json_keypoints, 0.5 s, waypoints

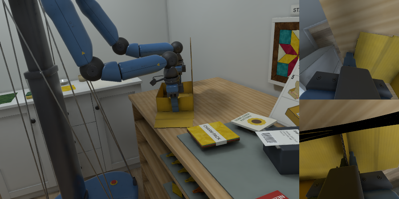R 488 -132 16, 5 -1 -100, -19 -98 0, 6. L 567 269 13, 2 9 -100, -20 -98 -9, 0. Base. Camera 372 -1106 419, 0 94 -33, 99 -4 -10
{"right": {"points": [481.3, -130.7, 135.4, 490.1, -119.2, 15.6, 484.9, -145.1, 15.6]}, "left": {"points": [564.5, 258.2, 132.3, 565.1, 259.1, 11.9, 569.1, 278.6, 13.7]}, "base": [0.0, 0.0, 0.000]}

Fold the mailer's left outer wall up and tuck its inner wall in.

{"right": {"points": [480.3, -131.0, 123.1, 488.5, -123.0, 3.3, 484.6, -142.6, 3.4]}, "left": {"points": [566.6, 252.0, 134.9, 565.1, 247.0, 14.6, 569.2, 266.5, 15.4]}, "base": [0.0, -0.1, 0.000]}
